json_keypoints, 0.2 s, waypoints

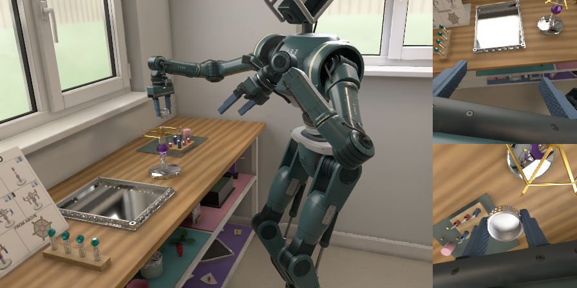R 499 -364 227, -4 8 -100, 87 49 0, 46. L 388 194 356, 59 -43 -68, -76 -60 -27, 110. Base. Camera 792 1293 660, -29 -90 -33, -95 31 -3
{"right": {"points": [503.1, -373.2, 346.7, 469.6, -380.2, 227.0, 527.4, -348.0, 227.2]}, "left": {"points": [317.1, 245.9, 437.6, 338.7, 155.0, 338.1, 436.8, 232.6, 373.3]}, "base": [0.0, 0.0, 0.000]}

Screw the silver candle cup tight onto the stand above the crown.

{"right": {"points": [512.8, -356.2, 352.8, 485.8, -366.5, 233.0, 529.7, -331.5, 233.2]}, "left": {"points": [317.2, 246.0, 437.7, 338.7, 155.1, 338.2, 436.9, 232.7, 373.4]}}
